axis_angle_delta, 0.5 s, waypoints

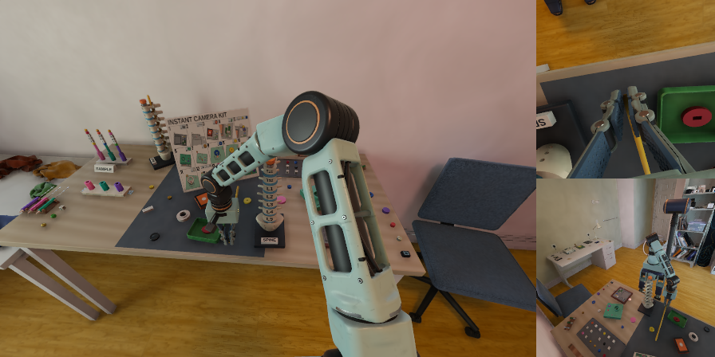R 460 267 49, 0 0 -100, 1 100 0, 8. Base. Camera 6 133 702, 77 -2 -63, -2 -100 0

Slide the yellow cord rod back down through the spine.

position: -2.5 5.7 17.8; rotation: 0.11 0.43 -0.89 28.1; gripper: 0.0
